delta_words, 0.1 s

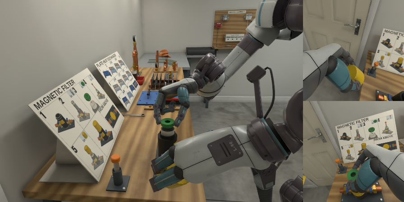R 44 305 560, -23 69 -68, -95 0 31, 23, tips 21 28 153, 22 87 155, 9 55 80. L 42 279 312, -29 77 57, 89 0 45, 50, tips 22 -23 153, 30 -92 154, 6 -94 154. Base. Camera 457, -1 39 92, 100 3 0

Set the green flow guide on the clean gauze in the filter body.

R right 1 down 3 near 1 close 15t501508499i501491499m500500500 L right 0 close 15t501482497i499511498m501508498 B500500500
